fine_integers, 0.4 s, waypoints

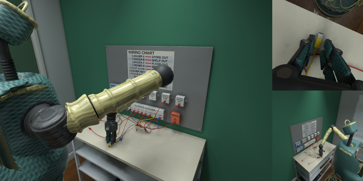R 504 -69 43, -11 -1 -99, -9 100 0, 24. Camera -180 -747 766, 79 52 -34, 54 -84 -2
50362,-6897,4270,1354,-30230,53,2408

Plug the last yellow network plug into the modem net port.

51274,-6933,2359,1356,-30220,50,2408
